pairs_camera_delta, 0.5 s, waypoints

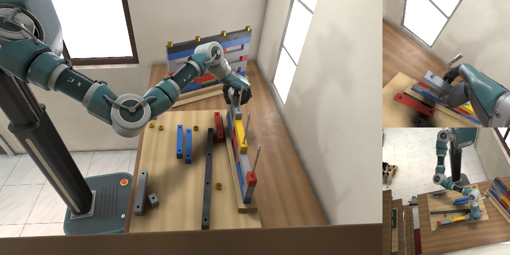R 163 -100 910, 2 73 68, 100 -3 -1, 32, tips 15 23 124, 24 70 125, 6 70 125, -10 42 57, -22 41 53. Base. Camera 743, -2 -72 -70

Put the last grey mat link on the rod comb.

position x=+0 y=-1 z=+0 grip=+1 thumb thumb_x=+0 thumb_y=-1 thumb_z=+0 index index_x=+0 index_y=+1 index_z=+0 middle middle_x=+0 middle_y=+1 middle_z=+0 ring ring_x=+0 ring_y=-3 ring_z=+6 little little_x=+1 little_y=-2 little_z=+6 | base forward=+0 left=+0 turn_left=+0.0
